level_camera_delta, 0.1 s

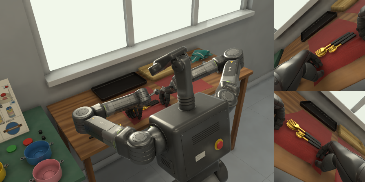R 109 922 1245, -3 100 -5, -56 3 83, 9, tips 16 35 124, 21 58 125, 4 60 124, -12 59 121, -28 61 109. L -54 922 1141, 5 100 1, 57 -3 -82, 13, tips 15 -32 124, 21 -59 125, 4 -61 125, -12 -60 122, -28 -62 109. Base. Camera 937, -3 55 83, 100 6 0

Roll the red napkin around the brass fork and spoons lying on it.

R499503501500500500491t502522492i500491497m500496499r500497500l501498500 L499502502500500500493t500495500i500503500m500504501r500503500l500503500 B500500500
